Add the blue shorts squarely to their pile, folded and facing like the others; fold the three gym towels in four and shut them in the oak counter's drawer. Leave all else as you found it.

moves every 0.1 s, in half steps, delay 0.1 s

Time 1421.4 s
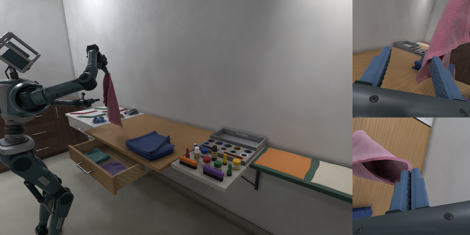C517 R366522614511574566512433573003e370529521 L321583658594481471470499405056e199581649

L538526447510528518500e554468518
L529524456512526518500e550466515
L524522463512522518500e545466513
L519520470512520518500e541464510
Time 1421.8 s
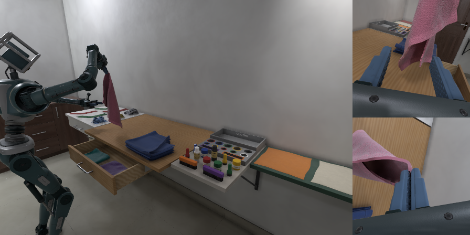C517 R366522614511574566512433573003e370529521 L329589646587495450450500413056e211575653

L512520475512518518500
L509518483512514516500
L506516489510512514500
L503512492508510511500e522474503
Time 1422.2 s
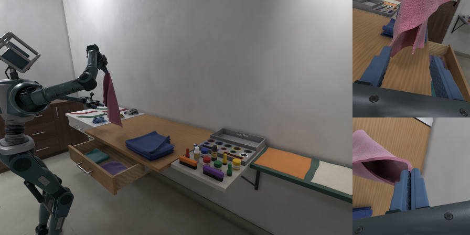C517 R366522614511574566512433573003e370529521 L332593641579511439439501421056e219568654

L503510494507508509500
L503506496505504507500
L500506498503502505500
L500502500502502502500
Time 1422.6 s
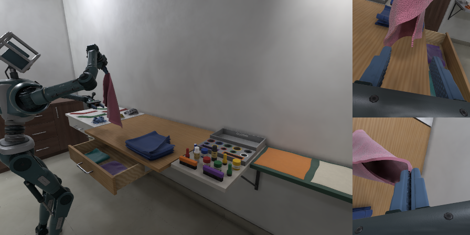C517 R366522614511574566512433573003e370529521 L333595639574519436434500425056e222564655

hold
hold
hold
L508506489500500500493
